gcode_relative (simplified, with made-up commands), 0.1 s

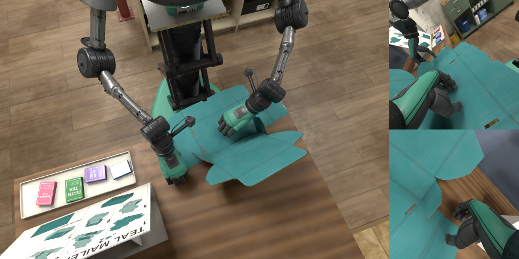R 528 -194 822, -13 -2 -99, 97 18 -13, 46, tips 15 16 124, 21 78 125, 4 77 126, -13 77 122, -28 79 109. L 431 37 818, 0 1 -100, -10 99 1, 31, tips 15 -24 124, 21 -70 125, 4 -70 125, -12 -70 122, -28 -72 109. Base. Camera 700 -198 1598, -35 12 -93, 32 95 1

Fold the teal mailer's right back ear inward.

T1 G91 G1 X-2.6 Y-0.6 Z-0.9 A0.0 B0.0 C-0.5 S46.2
T2 G91 G1 X0.0 Y0.0 Z0.0 A0.0 B0.0 C0.0 S36.6
